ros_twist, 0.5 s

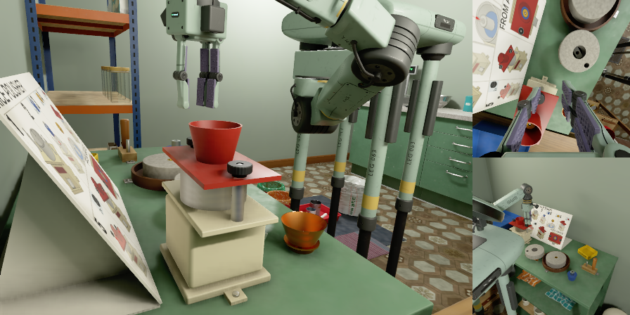R 688 117 1091, 0 -2 -100, -99 -16 0, 38. Base. Camera 965 590 1135, -60 -76 -26, -79 61 5

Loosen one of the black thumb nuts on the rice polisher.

twist: {linear: {x: 0.049, y: 0.090, z: 0.017}, angular: {x: 0.02, y: 0.00, z: -0.12}}
gripper: {position: 0.038}
cmd_vel: {linear: {x: 0.000, y: 0.000}, angular: {z: 0.000}}
